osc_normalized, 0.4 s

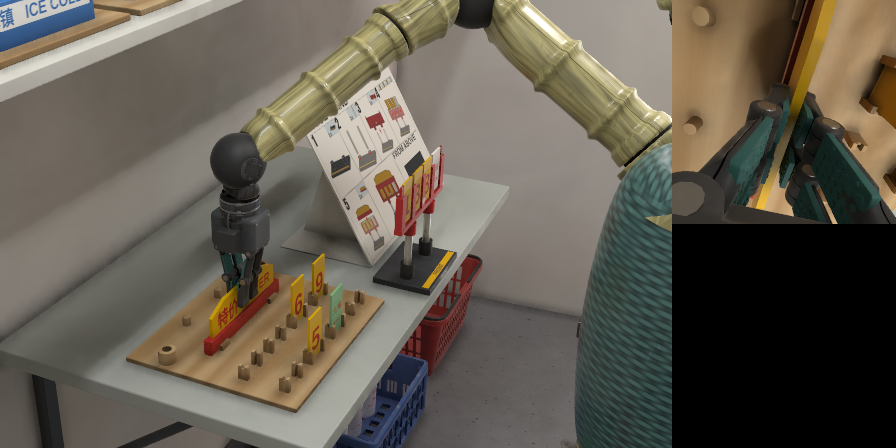R 729 120 68, -1 1 -100, -100 -6 1, 6. Base. Camera -29 1239 866, 42 -79 -45, -88 -47 2

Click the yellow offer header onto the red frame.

[0.002, -0.003, 0.134, 0.000, 0.000, 0.000, 1.00, 0.000, 0.000, 0.000]
